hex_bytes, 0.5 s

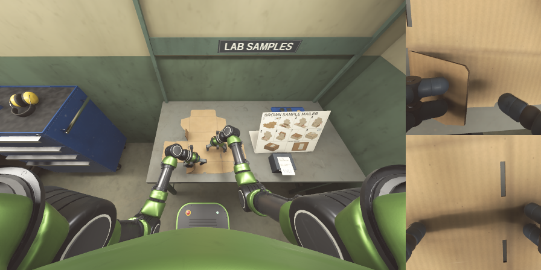R 92 869 419, 0 100 1, 100 0 0, 101, tips 0 -59 145, 12 60 146, -12 59 146. L -42 845 300, 17 98 0, 98 -17 1, 45, tips 0 31 129, 12 -30 131, -12 -31 130. Base. Head 0 58. Camera 887, 0 85 53, 100 0 0

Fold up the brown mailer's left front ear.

80080080080080080036D8008008008008008008008008008058E7664800800800A60800800800800800800800800800800800800800800
